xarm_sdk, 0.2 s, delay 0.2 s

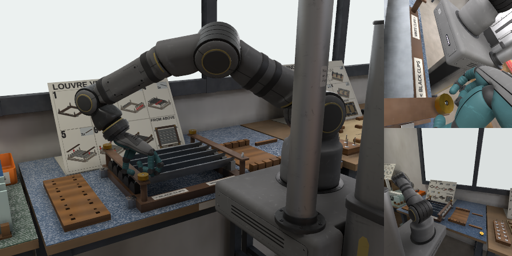R 283 321 84, 0 0 -100, -70 -72 0, 24, tips 13 14 91, 13 64 91, 6 37 62. Base. Camera -466 625 421, 83 -49 -26, -51 -86 -1
arm.set_servo_cartesian([283.0, 320.6, 83.6, 179.9, 0.0, -44.3])
arm.set_gripper_position(254)
arm.move_thumb(13.3, 13.9, 90.7)
arm.move_index(13.4, 64.5, 91.4)
arm.move_middle(5.5, 36.7, 62.1)
base.move(0.0, 0.0, 0.0)

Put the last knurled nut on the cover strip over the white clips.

arm.set_servo_cartesian([283.1, 320.5, 122.6, 179.9, 0.1, -44.3])
arm.set_gripper_position(256)
arm.move_thumb(13.3, 14.2, 90.6)
arm.move_index(13.2, 64.8, 91.1)
arm.move_middle(5.5, 36.4, 62.0)
